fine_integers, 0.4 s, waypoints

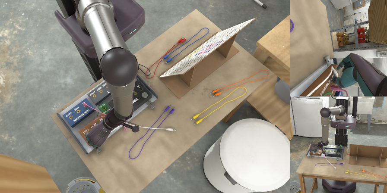R 311 -284 48, -52 -30 -80, 44 -89 5, 14, tips 16 26 125, 15 66 125, 6 43 74, -10 40 66, -21 39 59. Base. Camera 696 -234 1149, -33 21 -92, 63 77 -5
31060,-28434,4848,27406,6183,-8919,1371,1602,2561,12518,1502,6554,12521,636,4309,7368,-952,4037,6622,-2131,3868,5944,0,0,0

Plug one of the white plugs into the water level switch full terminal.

31280,-28394,5028,25381,5793,-12353,1115,1613,2827,12412,1494,6585,12496,624,4323,7395,-953,4038,6637,-2115,3872,5891,15,0,-1
